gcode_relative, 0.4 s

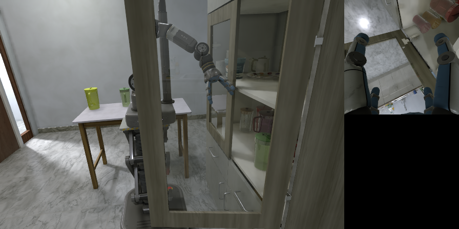R 293 364 446, 52 26 -81, 71 40 58, 126, tips 0 -73 123, 72 0 123, 0 72 123, -72 0 123. Camera 1089 66 661, -94 9 -34, 11 99 -5

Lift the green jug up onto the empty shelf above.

G91 G1 X7.6 Y46.0 Z-74.9 A17.3 B14.9 C-7.9 S126.1
